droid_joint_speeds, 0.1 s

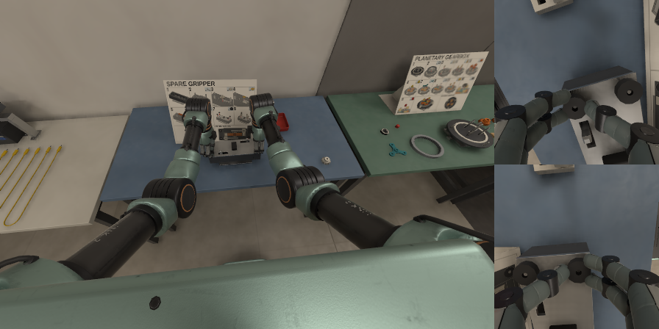R joints 43 -15 53 -11 -96 -169, 622 -104 896, 0 0 -100, -100 3 0, 15, tips 0 -16 145, 12 15 146, -12 16 146. L joints 43 -14 52 -10 -97 169, 621 106 895, 0 0 -100, 94 -34 0, 14, tips 0 16 145, 12 -14 146, -12 -16 146. Torso joints 781. Base. Camera 126 -7 1530, 54 -5 -84, -10 -100 0

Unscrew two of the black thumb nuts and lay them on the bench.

[-0.06, -0.02, 0.16, -0.03, -0.10, 0.61, 1.00, 0.000, -0.120, 0.060, 0.000, 0.100, 0.030, 0.000, 0.100, 0.030, -0.01, -0.01, 0.08, -0.01, -0.07, -0.63, 1.00, 0.000, 0.130, 0.060, 0.000, -0.100, 0.040, 0.000, -0.100, 0.030, 0.000, 0.000, 0.000, 0.00]
